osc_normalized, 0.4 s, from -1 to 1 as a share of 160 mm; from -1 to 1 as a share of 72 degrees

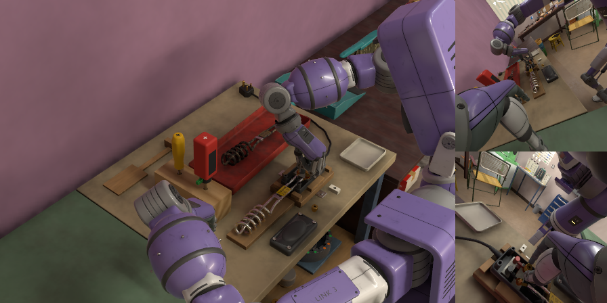R 457 -89 905, 0 0 -100, -98 -20 0, 5, tips 15 35 124, 15 66 125, 7 44 74, -10 40 66. L 435 324 984, 1 0 -100, -23 97 0, 66, tips 15 8 124, 16 -102 125, 6 -43 74, -10 -40 66. Base. Camera -154 909 1926, 51 -57 -64, -74 -68 2

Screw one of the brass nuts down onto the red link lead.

[0.008, -0.002, 0.002, 0.003, 0.002, -0.663, 1.00, 0.004, 0.041, -0.022, 0.006, -0.083, -0.020, 0.000, 0.001, -0.017, 0.000, 0.000, -0.015, 0.000, 0.000, 0.000, 0.000, 0.000, 0.000, -0.37, 0.000, 0.000, 0.000, 0.000, 0.000, 0.000, 0.000, 0.000, 0.000, 0.000, 0.000, 0.000, 0.000, 0.000, 0.000]
